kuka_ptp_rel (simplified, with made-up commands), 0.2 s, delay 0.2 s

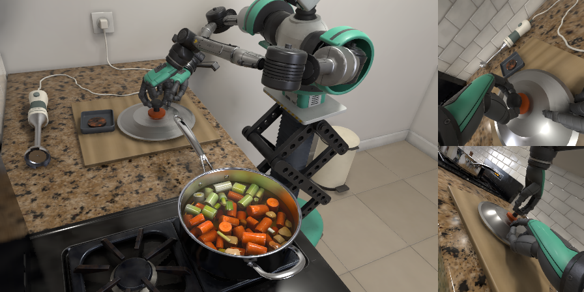R joints 46 76 -60 133 -147 23 -141, 455 -117 927, 35 31 -89, 68 57 46, 0, tips 33 78 95, 29 108 121, 5 40 64, -10 37 59, -22 37 54. L joints 108 22 -98 97 64 -73 75, 540 -28 997, 0 1 -100, -99 11 0, 31, tips 15 -23 124, 24 -70 125, 6 -69 125, -10 -41 56, -22 -41 51. Torso joints 248. Base. Camera 800 932 1521, -38 -73 -57, -91 42 7

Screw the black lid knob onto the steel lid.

R: PTP_REL {A1 -0.16, A2 -0.08, A3 -0.08, A4 -0.15, A5 -0.21, A6 -0.14, A7 0.06}
R: SET_index({index_x 0.2, index_y 1.9, index_z -0.9})
L: PTP_REL {A1 -3.50, A2 1.52, A3 3.42, A4 -4.64, A5 13.81, A6 4.85, A7 -30.40}
L: GRIP(16.4)
L: SET_thumb({thumb_x -0.1, thumb_y 2.4, thumb_z 1.5})
SET_torso({t1 1.1})
